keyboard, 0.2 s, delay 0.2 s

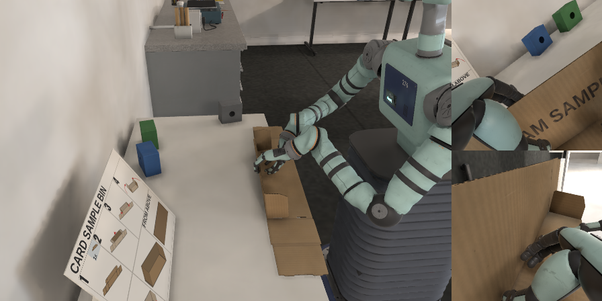R 153 765 1098, -72 70 -3, 1 -3 -100, 42, tips 13 12 104, 18 67 105, 4 67 105. L 132 699 988, -21 96 21, 98 20 7, 42, tips 12 -12 104, 17 -68 105, 3 -67 105. Base. Camera 1511, 0 53 85, 100 1 0

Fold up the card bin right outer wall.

R> z5 index -1 -1 0 L> a13 f16 w1 q1 j5 x2 middle 0 0 1
